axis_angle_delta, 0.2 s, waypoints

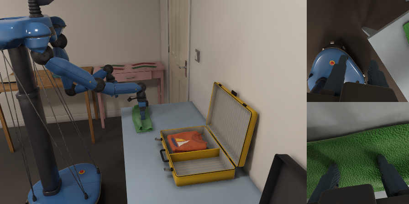R 613 23 23, -1 0 -100, 0 -100 0, 69. L 419 247 117, 10 10 -99, 71 -70 0, 39. Base. Camera 476 -1586 831, 13 91 -40, 99 -15 -4

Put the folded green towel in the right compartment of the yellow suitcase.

right position: 0.0 0.0 -0.1
left position: 0.0 0.0 0.0
base: 0.0 0.0 0.0
